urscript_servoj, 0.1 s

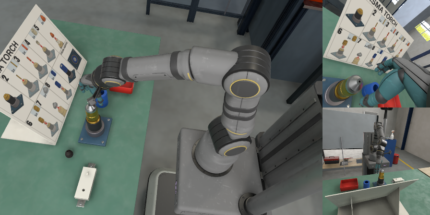R joints -16 6 -26 113 -24 31 43, 492 -105 175, -2 1 -100, 82 -58 -2, 67, tips 12 -1 104, 18 79 105, 3 79 106. Torso joints 565. Base. Camera 304 345 815, -5 -57 -82, -99 -9 12
servoj([-0.2733, 0.0998, -0.4558, 1.9784, -0.4255, 0.5418, 0.7563])
rq_move(44)
set_thumb([0.012, -0.001, 0.104])
set_index([0.018, 0.079, 0.105])
set_middle([0.003, 0.079, 0.106])
set_torso([0.565])
set_base([0.000, 0.000, 0.0000])

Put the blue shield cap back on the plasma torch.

servoj([0.0360, 0.1346, -0.3130, 2.0053, 0.2040, 0.3728, -0.2213])
rq_move(43)
set_thumb([0.013, 0.000, 0.104])
set_base([0.000, 0.000, -0.0002])
